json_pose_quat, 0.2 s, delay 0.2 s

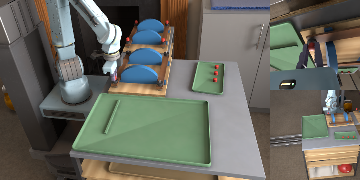R 315 -83 73, 0 -1 -100, -1 100 -1, 17. Base. Camera 638 -971 654, -21 79 -58, 98 21 -6
{"arm": {"position": [0.315, -0.083, 0.073], "rotation": [0.002, -0.006, 1.000, -0.003], "gripper": 0.017}, "base": [0.000, 0.000, 0.000]}

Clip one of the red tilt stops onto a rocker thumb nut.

{"arm": {"position": [0.315, -0.083, 0.072], "rotation": [0.000, -0.006, 1.000, -0.002], "gripper": 0.032}}
